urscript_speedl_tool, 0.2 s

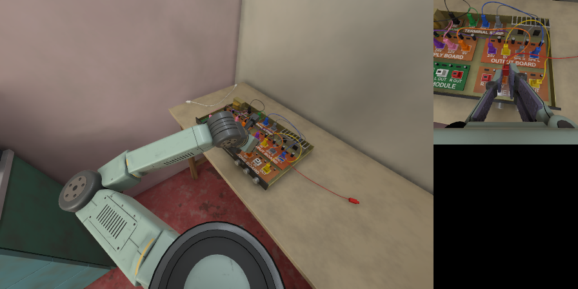R 136 443 396, 48 74 47, 69 1 -72, 12. Base. Camera 548, 0 75 67, 100 0 0

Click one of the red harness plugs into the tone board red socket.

speedl(in_tool([-0.049, -0.177, 0.040, -0.23, 0.67, 0.22]), a=5)
rq_move(255)
set_base([0.000, 0.000, 0.00])
